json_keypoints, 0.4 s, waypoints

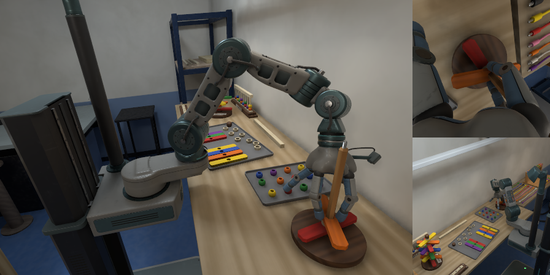R 533 -267 76, -14 -32 -94, -91 -33 25, 140, tips 0 -126 136, 31 0 164, 0 32 164, -125 0 136. Base. Camera 178 -643 498, 14 90 -42, 98 -19 -8
{"arm": {"points": [550.0, -228.9, 188.5, 606.0, -240.7, 56.3, 460.3, -292.8, 95.5], "thumb": [0.0, -126.4, 135.6], "index": [30.5, 0.0, 164.1], "middle": [0.0, 32.3, 163.6], "ring": [-125.2, 0.0, 136.4]}, "base": [0.0, 0.0, 0.000]}

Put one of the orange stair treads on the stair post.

{"arm": {"points": [549.8, -229.1, 188.4, 608.8, -239.7, 55.3, 457.2, -293.8, 96.0], "thumb": [0.0, -125.7, 135.1], "index": [38.0, 0.0, 162.4], "middle": [0.0, 39.1, 161.8], "ring": [-126.8, 0.0, 135.2]}, "base": [0.4, 0.0, 0.000]}
